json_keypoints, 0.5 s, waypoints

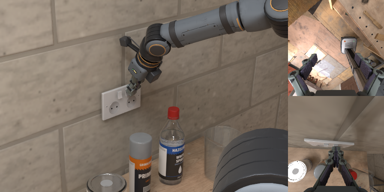R 531 -693 303, 31 -49 -81, -68 -71 17, 0. L 396 341 454, 0 0 -100, 0 -100 0, 106. Camera 464 576 850, 2 -91 -41, -100 -3 2
{"right": {"points": [494.2, -633.7, 400.4, 538.1, -685.6, 301.0, 524.5, -699.9, 304.5]}, "left": {"points": [395.5, 341.9, 574.2, 396.2, 278.4, 454.5, 396.1, 404.4, 453.9]}}

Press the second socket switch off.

{"right": {"points": [500.0, -614.1, 387.5, 544.8, -666.3, 288.7, 531.3, -680.6, 292.1]}, "left": {"points": [399.9, 337.1, 574.2, 400.1, 273.9, 454.3, 400.0, 399.9, 454.1]}}
